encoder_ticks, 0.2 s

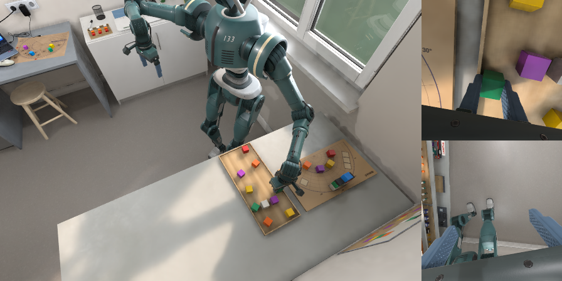R joints 103 62 -87 127 -76 98 -114, 348 -229 355, 0 0 -100, 0 -100 0, 110. L joints -16 38 26 90 41 -92 46, 279 544 30, 0 0 -100, 91 -41 0, 29. Torso joints 484. Base. Camera 763 606 1050, -37 -40 -83, -70 72 -3
3221,2750,1060,3490,1182,3161,753,110,1868,2483,2349,3077,2511,1004,2568,29,484,0,0,2048

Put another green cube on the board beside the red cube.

3220,2751,1059,3491,1181,3160,753,110,1831,2500,2382,3117,2541,982,2566,19,484,0,0,2048
